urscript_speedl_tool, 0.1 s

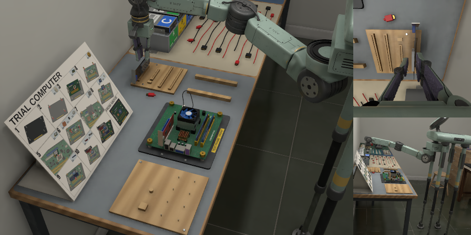R -135 840 1338, 0 100 -1, -94 1 33, 18. Base. Camera 936, 0 65 76, 100 1 0

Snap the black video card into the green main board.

speedl(in_tool([-0.028, 0.018, 0.003, 0.00, 0.00, 0.00]), a=5)
rq_move(217)
set_base([0.000, 0.000, 0.00])
